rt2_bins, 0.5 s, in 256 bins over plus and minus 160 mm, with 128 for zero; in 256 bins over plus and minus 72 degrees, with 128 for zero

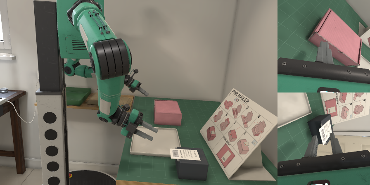R 347 -396 133, 89 -19 -42, 41 -12 91, 31. L 433 199 122, 81 -15 -56, 10 -91 39, 0. Base. Camera 134 -1263 577, 16 94 -29, 99 -15 5

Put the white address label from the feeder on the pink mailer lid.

0 134 98 116 125 124 129 183 128 128 128 128 128 128 255 128 128 128
